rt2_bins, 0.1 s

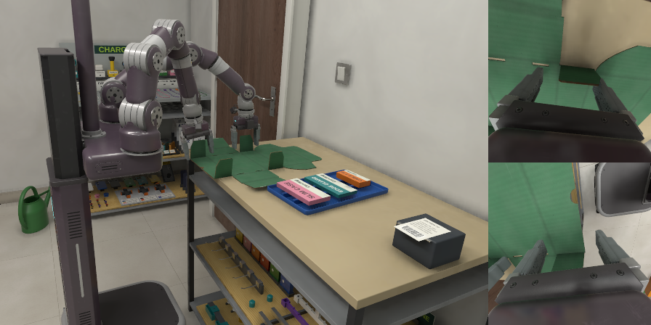R 337 28 39, 16 0 -99, -99 1 -16, 92. L 563 67 41, 3 0 -100, 100 -2 3, 94. Base. Camera -222 -1365 544, 45 83 -34, 88 -47 4

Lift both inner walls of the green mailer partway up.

0 128 128 128 128 128 128 6 131 116 122 127 126 131 0 128 128 128
